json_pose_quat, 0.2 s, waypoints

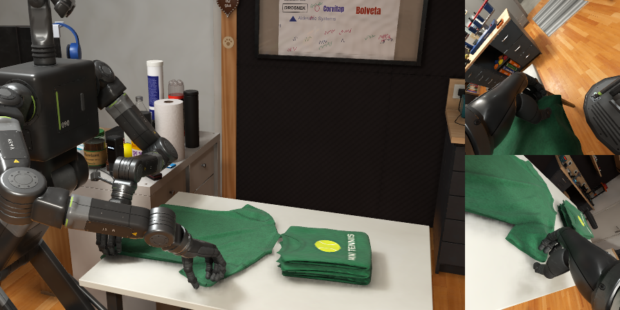R 554 -200 817, 13 3 -99, 43 90 9, 30, tips 15 24 125, 21 69 126, 4 70 126, -12 70 121, -28 72 109. L 245 -123 815, 0 5 -100, 1 100 5, 30, tips 15 -24 124, 21 -69 125, 4 -69 125, -12 -70 122, -28 -72 109. Base. Camera 985 -1253 1531, -30 90 -32, 95 32 0
{"right": {"position": [0.554, -0.200, 0.817], "rotation": [0.060, 0.225, 0.972, 0.030], "gripper": 0.030, "thumb": [0.015, 0.024, 0.125], "index": [0.021, 0.069, 0.126], "middle": [0.004, 0.070, 0.126], "ring": [-0.012, 0.070, 0.121], "little": [-0.028, 0.072, 0.109]}, "left": {"position": [0.245, -0.123, 0.815], "rotation": [0.000, -0.006, -1.000, -0.027], "gripper": 0.030, "thumb": [0.015, -0.024, 0.124], "index": [0.021, -0.069, 0.125], "middle": [0.004, -0.069, 0.125], "ring": [-0.012, -0.070, 0.122], "little": [-0.028, -0.072, 0.109]}, "base": [0.000, 0.000, 0.000]}

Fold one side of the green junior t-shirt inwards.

{"right": {"position": [0.553, -0.199, 0.814], "rotation": [0.060, 0.224, 0.972, 0.030], "middle": [0.004, 0.069, 0.126], "ring": [-0.012, 0.068, 0.122], "little": [-0.028, 0.071, 0.109]}, "left": {"position": [0.245, -0.122, 0.814], "rotation": [0.001, -0.006, -1.000, -0.028], "gripper": 0.029, "thumb": [0.015, -0.025, 0.124], "index": [0.021, -0.068, 0.125], "middle": [0.004, -0.068, 0.125], "ring": [-0.013, -0.069, 0.122], "little": [-0.028, -0.071, 0.109]}}
